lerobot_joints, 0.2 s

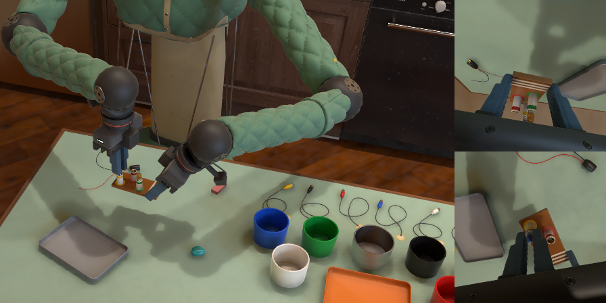R joints 77 -6 -65 62 -115 106 163, 869 257 133, 0 0 -100, -98 20 0, 10. L joints 57 50 -46 87 98 -88 -59, 857 341 95, 1 -58 -82, 100 2 0, 49. Torso joints 583. Camera 1891 827 1120, -74 -24 -62, -36 93 7
{"right_j1.pos": 76.8, "right_j2.pos": -5.7, "right_j3.pos": -64.5, "right_j4.pos": 62.2, "right_j5.pos": -115.4, "right_j6.pos": 106.0, "right_j7.pos": 162.8, "right_grip.pos": 9, "left_j1.pos": 57.3, "left_j2.pos": 50.1, "left_j3.pos": -46.1, "left_j4.pos": 87.4, "left_j5.pos": 98.4, "left_j6.pos": -87.6, "left_j7.pos": -59.1, "left_grip.pos": 45, "t1.pos": 582.9}

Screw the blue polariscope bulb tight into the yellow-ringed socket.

{"right_j1.pos": 76.9, "right_j2.pos": -5.7, "right_j3.pos": -64.5, "right_j4.pos": 62.0, "right_j5.pos": -115.4, "right_j6.pos": 106.0, "right_j7.pos": 162.8, "right_grip.pos": 23, "left_j1.pos": 57.3, "left_j2.pos": 50.1, "left_j3.pos": -46.1, "left_j4.pos": 87.4, "left_j5.pos": 98.5, "left_j6.pos": -87.6, "left_j7.pos": -59.2, "left_grip.pos": 35, "t1.pos": 582.9}
